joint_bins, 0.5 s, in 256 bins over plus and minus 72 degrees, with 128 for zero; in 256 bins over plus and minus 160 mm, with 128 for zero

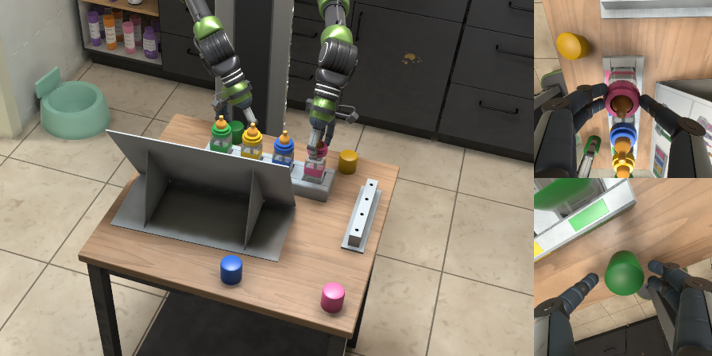R joints -29 -2 73 28 -38 137, 418 5 43, 0 0 -100, -56 -83 0, 65, tips 0 -42 145, 12 41 147, -12 41 147. L joints 4 10 76 18 -51 150, 586 231 140, -2 0 -100, 95 -32 -2, 41, tips 0 29 144, 12 -28 146, -12 -30 147. Torso joints 844. Base. Camera 1981 179 1299, -74 -4 -68, -9 99 4

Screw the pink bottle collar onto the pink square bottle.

128 129 125 129 130 127 132 128 128 128 128 128 128 128 128 128 128 129 125 129 130 127 53 128 128 128 128 128 128 128 128 128 128 128 128 128
